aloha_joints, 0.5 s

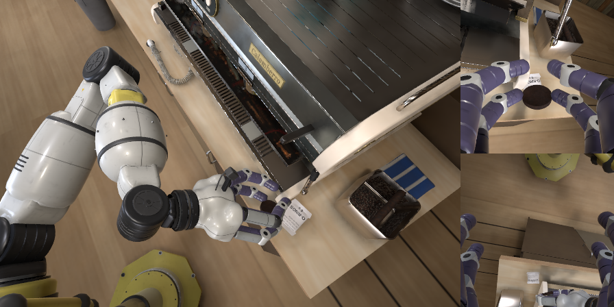R joints 143 10 -90 95 -37 93 141, 377 61 224, 1 1 -100, -59 81 0, 202, tips 29 -117 235, 29 116 235, -29 116 235, -29 -116 235. L joints 105 62 -80 137 -124 88 13, 694 358 76, 83 3 -55, 29 -88 38, 28, tips 29 28 232, 29 -26 232, -29 -39 234, -29 39 235. Torso joints 511. Camera 585 271 697, 2 36 -93, 99 -14 -3
[1.824, 1.083, -1.392, 2.396, -2.159, 1.528, 0.233, 0.14, 0.029, 0.028, 0.232, 0.029, -0.026, 0.232, -0.029, -0.039, 0.234, -0.029, 0.039, 0.235, 2.503, 0.175, -1.575, 1.657, -0.651, 1.631, 2.453, 1.00, 0.029, -0.117, 0.235, 0.029, 0.116, 0.235, -0.029, 0.116, 0.235, -0.029, -0.116, 0.235, 0.511]

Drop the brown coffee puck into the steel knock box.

[1.822, 0.732, -1.456, 2.164, -2.209, 1.689, 0.410, 0.15, 0.029, 0.029, 0.232, 0.029, -0.026, 0.232, -0.029, -0.027, 0.231, -0.029, 0.026, 0.232, 2.502, 0.179, -1.575, 1.660, -0.651, 1.627, 2.453, 1.00, 0.029, -0.117, 0.235, 0.029, 0.116, 0.235, -0.029, 0.116, 0.235, -0.029, -0.116, 0.235, 0.511]
